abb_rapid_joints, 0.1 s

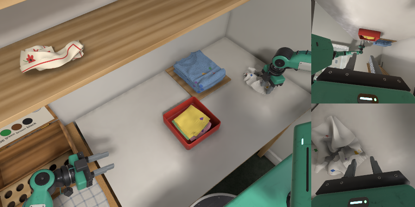R joints 105 86 -119 107 87 -76 -49, 462 -534 40, 0 1 -100, -94 34 0, 43. L joints 62 81 -66 105 154 -69 -85, 485 316 208, -4 -94 -35, 100 -4 0, 41. Torso joints 551. Base. Camera 134 279 938, 52 -26 -81, -53 -84 -7
T_ROB_R: MoveAbsJ [104.7,85.9,-118.6,107.0,87.3,-76.0,-49.2], vmax, fine, tool0;
T_ROB_R: g_MoveTo 43.2;
T_ROB_L: MoveAbsJ [61.6,80.9,-66.2,105.4,153.9,-69.1,-85.1], vmax, fine, tool0;
T_ROB_L: g_MoveTo 40.6;
Set_torso [550.7];
Set_base [0.0,0.0,0.0];

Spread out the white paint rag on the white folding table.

T_ROB_R: MoveAbsJ [103.8,85.6,-118.7,106.7,87.1,-74.7,-52.5], vmax, fine, tool0;
T_ROB_R: g_MoveTo 46.3;
